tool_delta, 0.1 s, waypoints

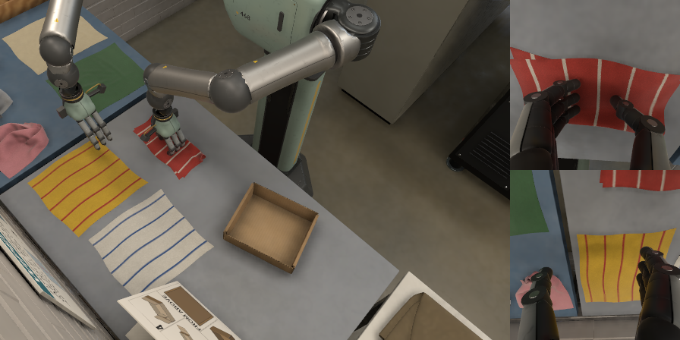R -429 1076 757, 0 100 -1, 76 -1 -65, 126, tips 0 -76 145, 23 74 146, 0 74 146, -23 74 147. L -196 1176 783, 0 100 -1, -75 0 67, 45, tips 0 32 145, 23 -30 147, 0 -31 146, -23 -30 147. Base. Camera 1202, 7 86 50, 100 -8 0

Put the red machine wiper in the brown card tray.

R500501500500500500500t500501501i500501500m500500501r500499500 L500500504501500501499t500500500i500500500m500500501r500500500 B500500500
